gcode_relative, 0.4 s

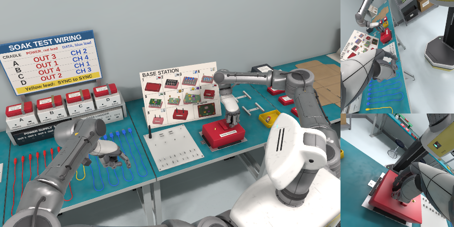R 585 -339 80, 1 2 -100, -97 24 0, 18, tips 16 34 134, 26 67 135, 7 68 136, -11 44 71. L 512 322 231, 0 14 -99, -6 99 14, 0, tips 27 -85 102, 31 -119 131, 6 -44 70, -11 -41 63. Base. Camera -113 455 998, 65 -40 -65, -54 -84 -1

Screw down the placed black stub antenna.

T1 G91 G1 X-2.7 Y0.7 Z2.3 A0.0 B0.1 C20.3 S17.7
T2 G91 G1 X-0.1 Y0.4 Z-0.1
